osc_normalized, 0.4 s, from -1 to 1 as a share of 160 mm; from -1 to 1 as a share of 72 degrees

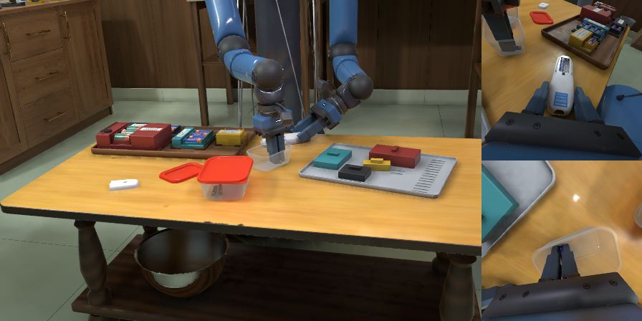R 586 -36 17, -3 6 -100, 54 -84 -7, 9. L 416 36 22, 22 -82 -53, -97 -26 0, 49. Base. Camera 1871 -58 505, -93 -5 -36, -3 100 -6

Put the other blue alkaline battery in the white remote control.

[-0.001, 0.001, 0.171, 0.000, 0.000, 0.000, 1.00, 0.000, 0.000, 0.000, 0.000, 0.000, 0.000, 0.16, 0.000, 0.000, 0.000]
